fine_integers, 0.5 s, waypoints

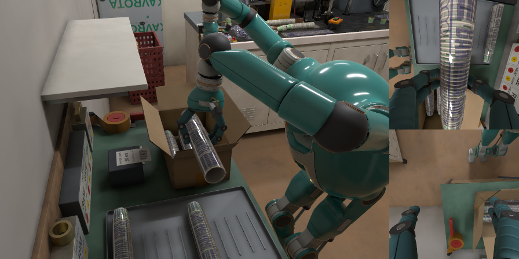R 355 -383 283, 0 -2 -100, 0 100 -2, 126, tips 0 -75 146, 12 74 147, -12 74 147. L 534 135 270, 15 1 -99, 99 0 15, 47, tips 0 32 145, 12 -32 146, -12 -32 146. Base. Camera 700 753 727, -20 -81 -56, -97 24 0
35457,-38299,28347,62,-31372,326,12610,0,-7494,14556,1152,7369,14671,-1152,7370,14671,53393,13501,26975,21436,21504,1680,4654,0,3156,14525,1152,-3213,14638,-1152,-3202,14648,0,0,0

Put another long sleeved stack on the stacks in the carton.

35425,-38334,28328,62,-31372,313,12610,0,-7487,14559,1152,7361,14675,-1151,7361,14675,51181,-5638,26260,21646,21738,1325,3159,0,2294,14338,1152,-2491,14536,-1152,-2481,14546,3,-7,-1
